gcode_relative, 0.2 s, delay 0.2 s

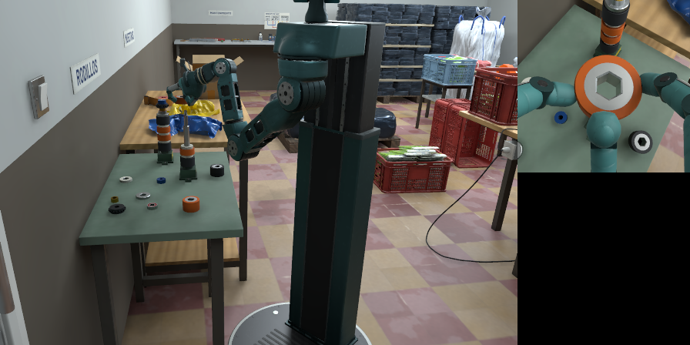R 53 -560 298, -13 -70 -70, -84 45 -30, 50, tips 0 -34 142, 37 22 155, 19 -11 99. Base. Camera 1015 725 636, -68 -64 -36, -69 73 2

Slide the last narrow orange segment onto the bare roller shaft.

G91 G1 X-0.2 Y-0.1 Z-0.5 A0.3 B0.2 C0.1 S35.1
